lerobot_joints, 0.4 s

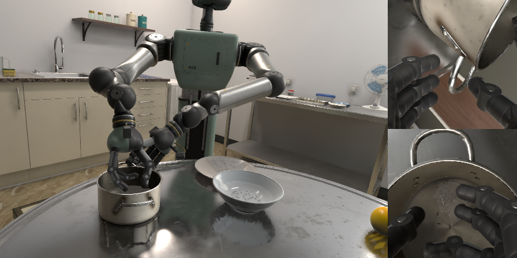R joints 59 22 -35 53 -64 -40 153, 790 -207 832, 47 20 -86, 36 -93 -2, 31, tips 0 -39 145, 23 13 146, 0 10 147, -23 -21 117. L joints 73 7 -97 73 -19 -15 -70, 655 -220 831, 45 -68 -58, 65 -19 73, 30, tips 0 26 145, 23 -22 147, 0 -22 147, -23 -22 147. Torso joints 676. Camera 1389 -81 1148, -97 4 -26, 2 100 8
{"right_j1.pos": 59.4, "right_j2.pos": 21.8, "right_j3.pos": -34.9, "right_j4.pos": 52.6, "right_j5.pos": -64.2, "right_j6.pos": -39.9, "right_j7.pos": 153.0, "right_grip.pos": 24, "right_thumb_x.pos": 0.0, "right_thumb_y.pos": -38.8, "right_thumb_z.pos": 145.0, "right_index_x.pos": 23.0, "right_index_y.pos": 13.0, "right_index_z.pos": 146.5, "right_middle_x.pos": 0.0, "right_middle_y.pos": 9.8, "right_middle_z.pos": 146.9, "right_ring_x.pos": -23.0, "right_ring_y.pos": -20.8, "right_ring_z.pos": 116.8, "left_j1.pos": 72.7, "left_j2.pos": 6.7, "left_j3.pos": -97.4, "left_j4.pos": 72.5, "left_j5.pos": -18.9, "left_j6.pos": -14.6, "left_j7.pos": -70.3, "left_grip.pos": 24, "left_thumb_x.pos": 0.0, "left_thumb_y.pos": 25.9, "left_thumb_z.pos": 145.2, "left_index_x.pos": 23.0, "left_index_y.pos": -21.6, "left_index_z.pos": 146.9, "left_middle_x.pos": 0.0, "left_middle_y.pos": -21.6, "left_middle_z.pos": 146.9, "left_ring_x.pos": -23.0, "left_ring_y.pos": -22.5, "left_ring_z.pos": 146.9, "t1.pos": 676.2}

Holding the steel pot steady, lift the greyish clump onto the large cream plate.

{"right_j1.pos": 61.2, "right_j2.pos": 17.2, "right_j3.pos": -37.0, "right_j4.pos": 40.1, "right_j5.pos": -57.6, "right_j6.pos": -38.3, "right_j7.pos": 147.1, "right_grip.pos": 25, "right_thumb_x.pos": 0.0, "right_thumb_y.pos": -39.7, "right_thumb_z.pos": 144.9, "right_index_x.pos": 23.0, "right_index_y.pos": 12.9, "right_index_z.pos": 146.2, "right_middle_x.pos": 0.0, "right_middle_y.pos": 9.8, "right_middle_z.pos": 147.1, "right_ring_x.pos": -23.0, "right_ring_y.pos": -21.3, "right_ring_z.pos": 112.0, "left_j1.pos": 72.6, "left_j2.pos": 6.4, "left_j3.pos": -97.5, "left_j4.pos": 72.2, "left_j5.pos": -18.8, "left_j6.pos": -14.6, "left_j7.pos": -70.4, "left_grip.pos": 10, "left_thumb_x.pos": 0.0, "left_thumb_y.pos": 16.7, "left_thumb_z.pos": 145.2, "left_index_x.pos": 23.0, "left_index_y.pos": -12.2, "left_index_z.pos": 146.9, "left_middle_x.pos": 0.0, "left_middle_y.pos": -12.2, "left_middle_z.pos": 146.9, "left_ring_x.pos": -23.0, "left_ring_y.pos": -13.0, "left_ring_z.pos": 146.9, "t1.pos": 676.2}
